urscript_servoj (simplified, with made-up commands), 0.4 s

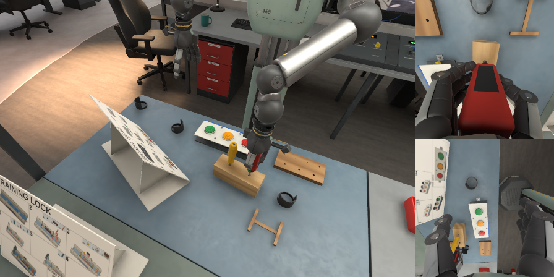R joints 128 53 -123 123 -77 18 -24, 445 -276 317, 0 1 -100, -100 -1 0, 126, tips 0 -73 145, 23 71 147, 0 71 147, -23 71 147. L joints 95 7 -123 55 -65 22 -45, 662 109 157, 0 -1 -100, 99 -12 0, 35, tips 0 27 144, 23 -24 147, 0 -26 147, -23 -22 146. Torso joints 834. Base. Camera 1148 154 759, -62 -28 -73, -44 90 2
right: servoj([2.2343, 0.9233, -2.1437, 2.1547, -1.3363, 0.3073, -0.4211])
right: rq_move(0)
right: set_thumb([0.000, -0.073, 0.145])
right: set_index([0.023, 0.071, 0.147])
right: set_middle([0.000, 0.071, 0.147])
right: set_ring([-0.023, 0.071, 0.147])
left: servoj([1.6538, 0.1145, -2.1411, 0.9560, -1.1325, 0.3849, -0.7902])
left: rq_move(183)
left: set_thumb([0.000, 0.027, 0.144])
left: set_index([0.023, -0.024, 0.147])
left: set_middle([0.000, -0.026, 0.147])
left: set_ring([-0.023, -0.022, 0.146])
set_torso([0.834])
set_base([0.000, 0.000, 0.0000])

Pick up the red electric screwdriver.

right: servoj([2.2346, 0.9244, -2.1437, 2.1563, -1.3364, 0.3065, -0.4205])
left: servoj([1.7966, 0.1480, -2.0888, 1.0411, -1.2463, 0.4356, -0.7826])
left: rq_move(213)
left: set_thumb([0.000, -0.010, 0.126])
left: set_index([0.023, -0.001, 0.139])
left: set_middle([0.000, -0.003, 0.139])
left: set_ring([-0.023, -0.002, 0.139])
set_base([0.000, 0.000, 0.0003])
